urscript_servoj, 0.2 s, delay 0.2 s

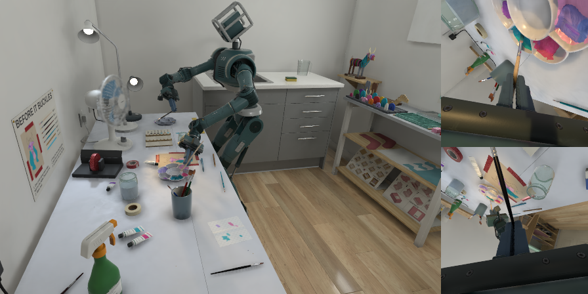R joints 71 -12 -74 57 -83 56 -88, 449 275 205, -14 76 -63, -63 -56 -53, 3. L joints 29 76 -58 83 10 -63 -28, 432 691 83, 33 81 -48, -81 -1 -58, 7. Torso joints 370. Base. Camera 573 1831 685, -23 -88 -42, -97 23 3
servoj([1.2438, -0.2077, -1.2842, 0.9944, -1.4559, 0.9797, -1.5349]) # right
rq_move(247) # right
servoj([0.5082, 1.3347, -1.0181, 1.4494, 0.1670, -1.0948, -0.4941]) # left
rq_move(240) # left
set_torso([0.370])
set_base([0.000, 0.000, 0.0000])

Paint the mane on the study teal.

servoj([1.2438, -0.2094, -1.2839, 0.9916, -1.4555, 0.9802, -1.5362]) # right
rq_move(255) # right
servoj([0.5095, 1.3338, -1.0171, 1.4443, 0.1788, -1.0869, -0.5009]) # left
rq_move(255) # left
